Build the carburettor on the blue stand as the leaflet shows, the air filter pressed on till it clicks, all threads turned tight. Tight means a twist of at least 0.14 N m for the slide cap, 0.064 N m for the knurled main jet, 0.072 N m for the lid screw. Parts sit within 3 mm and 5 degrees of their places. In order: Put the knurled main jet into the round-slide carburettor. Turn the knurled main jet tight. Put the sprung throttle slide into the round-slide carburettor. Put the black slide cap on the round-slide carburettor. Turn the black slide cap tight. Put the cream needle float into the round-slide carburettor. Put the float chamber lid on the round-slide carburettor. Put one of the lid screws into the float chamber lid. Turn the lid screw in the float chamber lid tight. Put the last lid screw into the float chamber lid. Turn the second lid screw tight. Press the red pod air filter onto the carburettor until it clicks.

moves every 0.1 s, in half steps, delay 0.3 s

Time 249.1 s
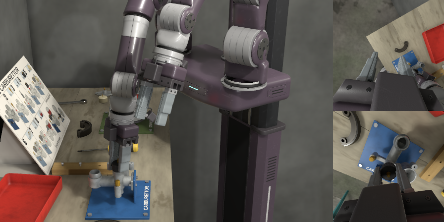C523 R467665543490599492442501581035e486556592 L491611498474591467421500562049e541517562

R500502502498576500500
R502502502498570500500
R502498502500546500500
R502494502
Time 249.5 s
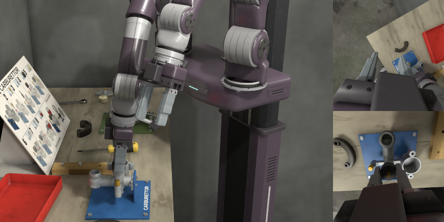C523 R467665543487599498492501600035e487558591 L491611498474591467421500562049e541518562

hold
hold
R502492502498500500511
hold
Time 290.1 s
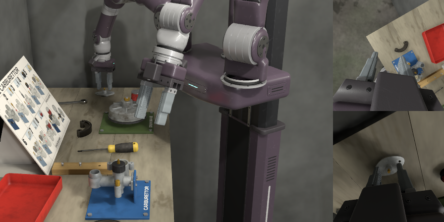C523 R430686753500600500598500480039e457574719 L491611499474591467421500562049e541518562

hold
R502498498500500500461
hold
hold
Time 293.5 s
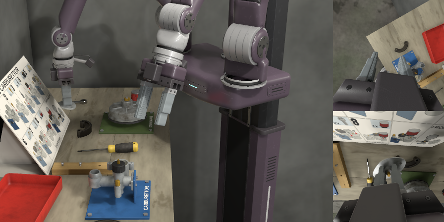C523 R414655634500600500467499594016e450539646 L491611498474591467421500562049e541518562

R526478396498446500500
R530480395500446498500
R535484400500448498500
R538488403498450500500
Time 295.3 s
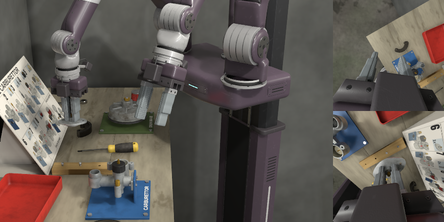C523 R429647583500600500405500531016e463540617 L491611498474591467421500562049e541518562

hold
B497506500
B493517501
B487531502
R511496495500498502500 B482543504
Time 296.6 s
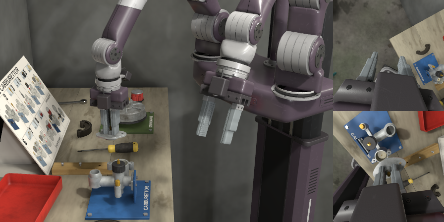C523 R462647559500600500404500528016e493540596 L527611475474591467420500560049e572518542

hold
hold
hold
hold
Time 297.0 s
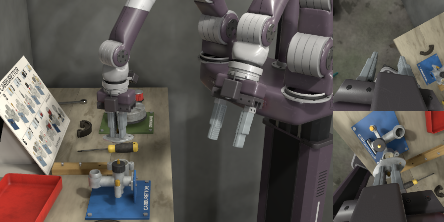C523 R465647556500600500404500528016e499540592 L530611473475591466420500560049e578518538

R504522501 L504498501
R502546502
R500554502
R502542502 L498498502
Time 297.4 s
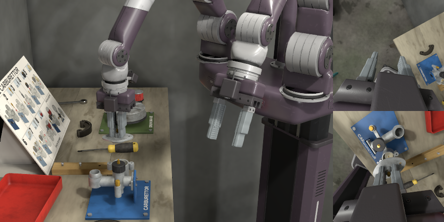C523 R465647556500600500404500528016e499540592 L530611473475591466420500560049e578518538

R504524501500500502500
hold
R502498502
hold
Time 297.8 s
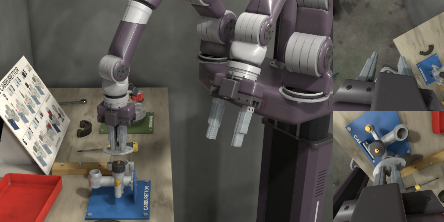C523 R466658556500600500404500528016e497546588 L530611473475591466420500560049e578518538

R501500504
R502506508500502500500
R503514514
R503520514500502500500
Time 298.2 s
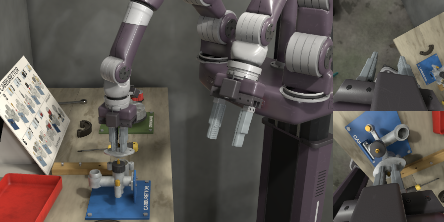C523 R466658556500600500404499528016e497547588 L530611473475591466420500560049e578518538

R502524510
R501524506498502500500
R501522504
R501516504
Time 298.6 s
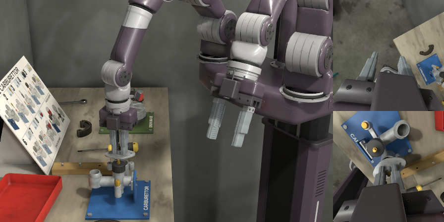C523 R466662558500600500404500529016e496548588 L530611473475591466420500560049e578518538

R500508502
R500504502
R502504502
R500506502
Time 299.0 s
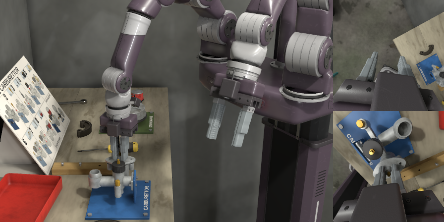C523 R466666558500600500405500530016e494552587 L530611473475591466420500560049e578518538

R500508500
hold
hold
hold
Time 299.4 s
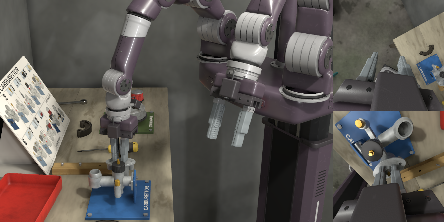C523 R466668558500600500405500530016e494553587 L530611473475591466420500560049e578518538

R502502502500500500511
hold
R500500502
hold
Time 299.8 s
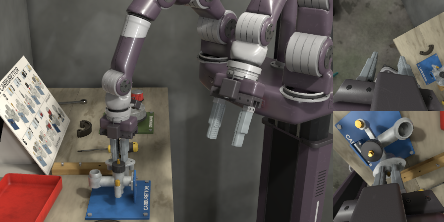C523 R466668558500600500405500530022e494553586 L530611473475591466420500560049e578518538

R501486504
R502462502
R495438505
R482422512500502500500
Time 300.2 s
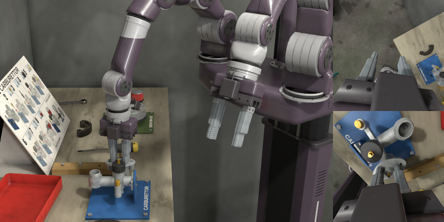C523 R466668558500600500405500530027e494553586 L530611473475591466420500560049e578518538

R464418524500504498500
R444420535500508498500
R424440546502512500500
R411470553502514500500
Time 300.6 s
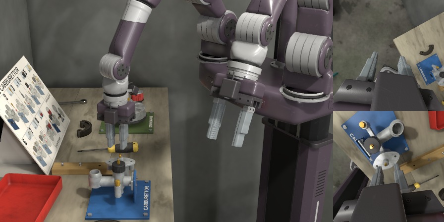C523 R464655560499600500405499531027e496546590 L530611473475591466420500560049e578518538

R412506555500512500497
R421542550500508500500
R435570541500506502500
R448586532
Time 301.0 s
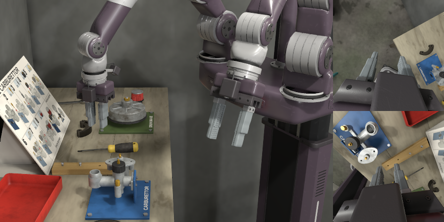C523 R448645569500600500408501539027e491541598 L530611473475591466420500560049e578518538

R461592525
R468592522500498502500
R475582518500496502500
R485564514
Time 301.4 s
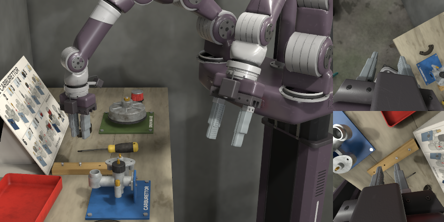C523 R435660577501600500409501542027e480553601 L530611473475591466420500560049e578518538

R492540508
hold
R500502500
hold
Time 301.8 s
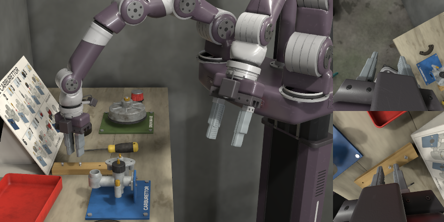C523 R430675580501600500409501540024e474567602 L530611473475591466420500560049e578518538

R502500502
hold
R503500503
R507508513
R513520522500502500500
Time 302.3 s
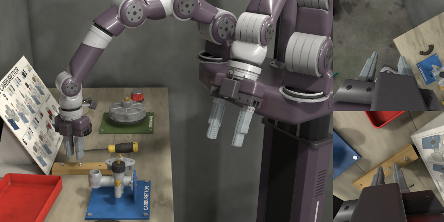C523 R429677580500600500409500540024e473569602 L530611473475591466420500560049e578518538

R513530522500504500500
R510534516
R506528509
R503518503
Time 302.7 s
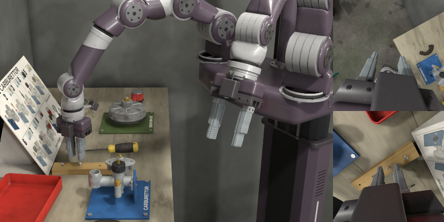C523 R431679583500600500409500541024e473570602 L530611473475591466420500560049e578518538

hold
R500502500
hold
R502498502498500502476
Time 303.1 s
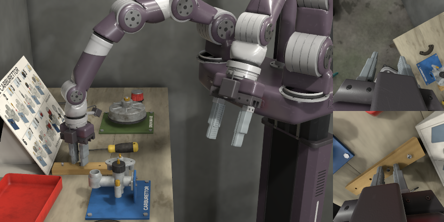C523 R432685585501600500409500542024e472574603 L530611473475591466420500560049e578518538

R502498502
R502498502500500500500
hold
hold
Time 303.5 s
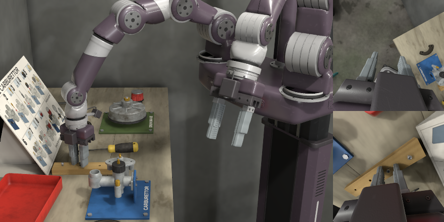C523 R432686585500600500409500542012e472574603 L530611473475591466420500560049e578518538

hold
R503474497500492500500
R509450494500478500500
R523444485500448500500
R535454474500418500500
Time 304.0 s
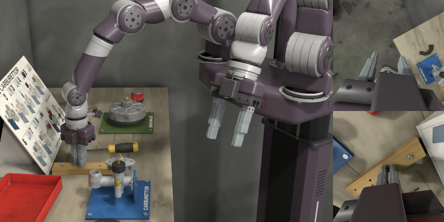C523 R432686585500600500409500542008e472574603 L530611473475591466420500560049e578518538

R540460468500402498500
R540464468500398498500
R542466466500398498500
R542468466500400498500
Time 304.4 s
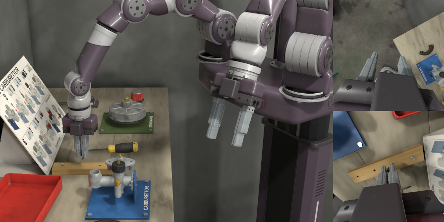C523 R436676581499600500400499508008e476565601 L530611473475591466420500560049e578518538

R542470468500400498500
R542470468498398498500
R542472468498400498500
R544474468500398500500
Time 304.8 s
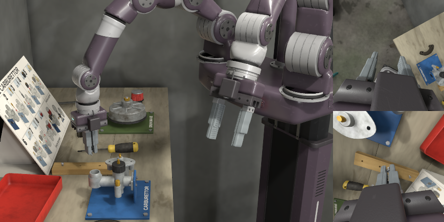C523 R444669574500600500421500439008e481558597 L530611473475591466420500560049e578518538

R542478466500400500500
R542482466498402498500
R539486471498414498500
R532490477500430498500
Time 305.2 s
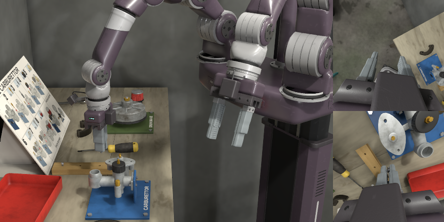C523 R453663567500600500483500401008e488552593 L530611473475591466420500560049e578518538

R518494488500460498500
R505498497500484500500
hold
hold
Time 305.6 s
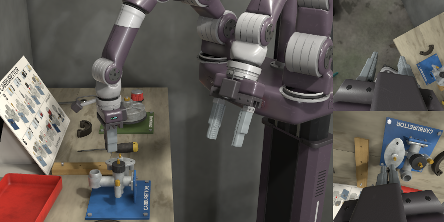C523 R460661560500600500539500408008e493549590 L530611473475591466420500560049e578518538

R496504499
R488508494
R487512495
R491514496
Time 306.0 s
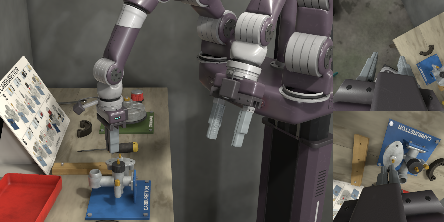C523 R461660559500600500551500414008e493549590 L530611473475591466420500560049e578518538

R496514499
R498512500
R500508502
R500506502
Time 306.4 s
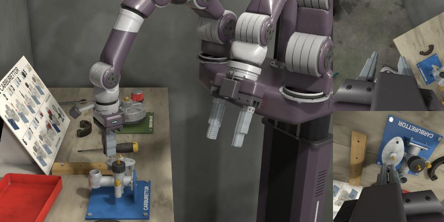C523 R459663558500600501550500414008e491553588 L530611473475591466420500560049e578518538

R500504502
R502504502
R502504502
hold
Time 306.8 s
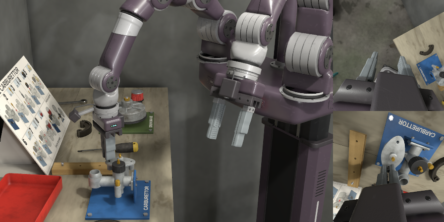C523 R458665558500600501550500414008e491554588 L530611473475591466420500560049e578518538

hold
hold
R501502504
R501504504
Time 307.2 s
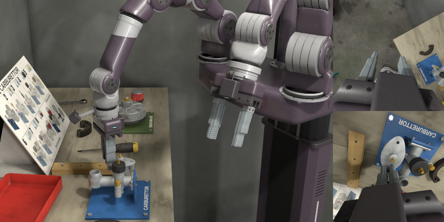C523 R458666558500600500550500414008e490555588 L530611473475591466420500560049e578518538

R500506502
R500506502
R500506502
R500506500
hold
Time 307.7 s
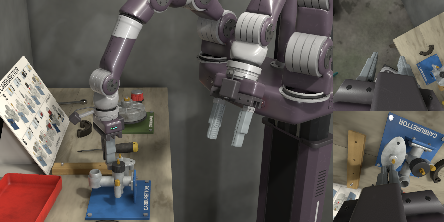C523 R458667558500600500550500414008e490556588 L530611473475591466420500560049e578518538

hold
hold
R500502500498546500500
R498502502498594500500
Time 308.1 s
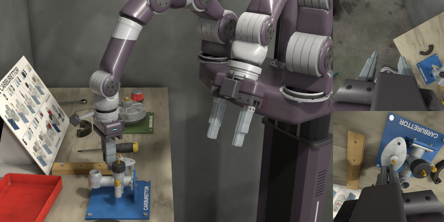C523 R459668558500600501550500414008e490557587 L530611473475591466420500560049e578518538

R498502502500614502500
R498502502502616502500
R498502502500614502500
R498502502500616502500
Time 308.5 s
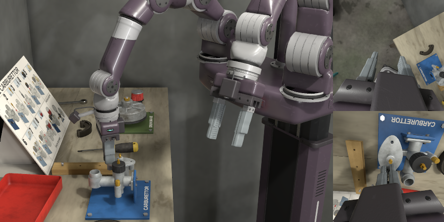C523 R458668558501600500520500402008e490557588 L530611473475591466420500560049e578518538

R500502502500616502500
R500502502500616502500
R500502502500618502500
R500502502500616502500
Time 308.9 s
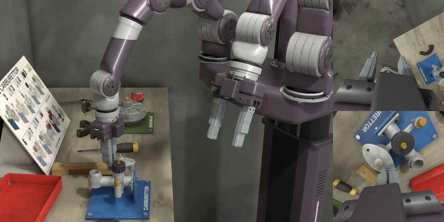C523 R458668558500600500450500413008e490556588 L530611473475591466420500560049e578518538

R501502504500616502500
R501502504500616500500
R501502504500614500500
R500502502502614502500
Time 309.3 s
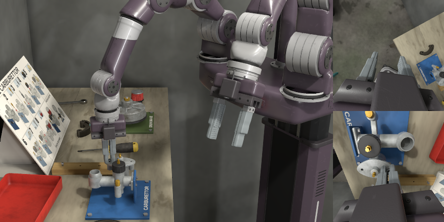C523 R459668558499600500402500479008e490556587 L530611473475591466420500560049e578518538

R500502502502616502500
R502502502500618502500
R502502502500616502500
R502502502500616500500
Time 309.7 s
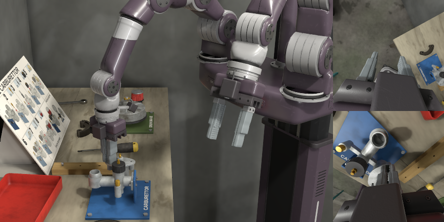C523 R459668558500600501425499566008e490556587 L530611473475591466420500560049e578518538

R502502502500616500500
R502502502500616502500
R502502502502616502500
R500502502502616500500
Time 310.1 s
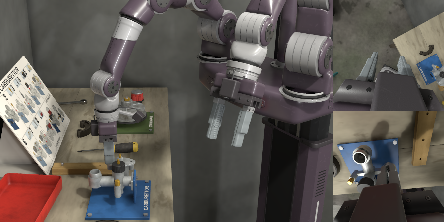C523 R459668558500600501499499600008e490557587 L530611473475591466420500560049e578518538

R500502500500618500500
R500502500500616502500
R500502500500616502500
R500502500500614502500
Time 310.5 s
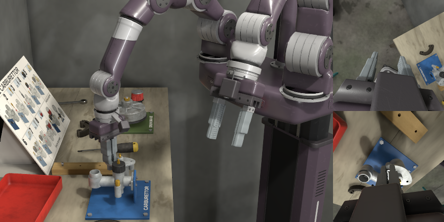C523 R459668558501600501574499568008e490557587 L530611473475591466420500560049e578518538

R500502500500616502500
R500500500500608502500
R500498500500570500500
R500494500500530500500
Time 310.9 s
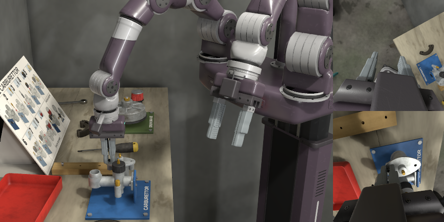C523 R459668558501600500600499502008e490557587 L530611473475591466420500560049e578518538

hold
hold
R500494500500500500510
R500494500500500500505
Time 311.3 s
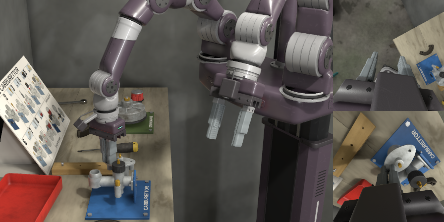C523 R459668558501600500582499443008e490557587 L530611473475591466420500560049e578518538

hold
R503498503
hold
hold
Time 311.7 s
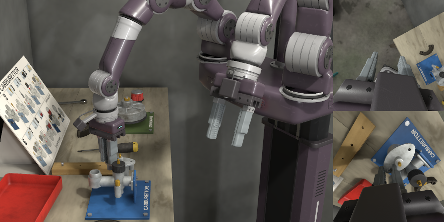C523 R458668558501600500582500442018e490557587 L530611473475591466420500560049e578518538

hold
hold
R500498502500492500500
R500498502498452500500
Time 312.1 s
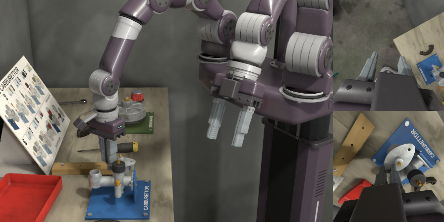C523 R458668558501600500582499442013e490556588 L530611473475591466420500560049e578518538

R500496502498410500500
R502496502500390500500
R502498502500386498500
R500500502500384498500
R500500502498386498500
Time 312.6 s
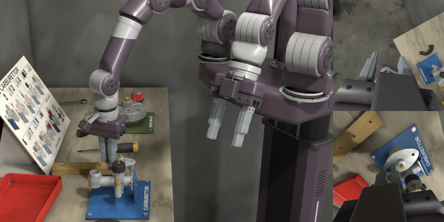C523 R458667558500600500596500472013e490556588 L530611473475591466420500560049e578518538

R500498502498386498500
R501498504500386498500
R503498503500386500500
R502500502500384500500
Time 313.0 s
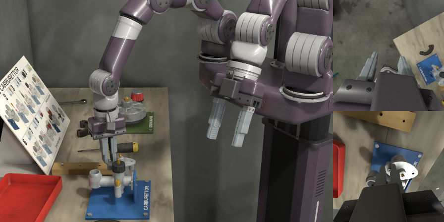C523 R458668558501600501590499543013e490556588 L530611473475591466420500560049e578518538

R500500502500382498500
R500498502500386498500
R500498502498386498500
R502498502498386498500
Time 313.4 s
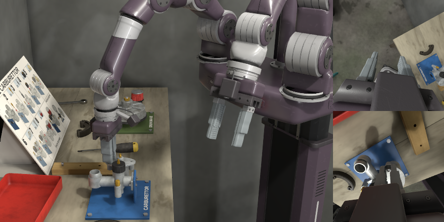C523 R459668558500600501519499598013e491556587 L530611473475591466420500560049e578518538

R502500502500384498500
R500500502500384500500
R500498502500386500500
R500498502500386498500
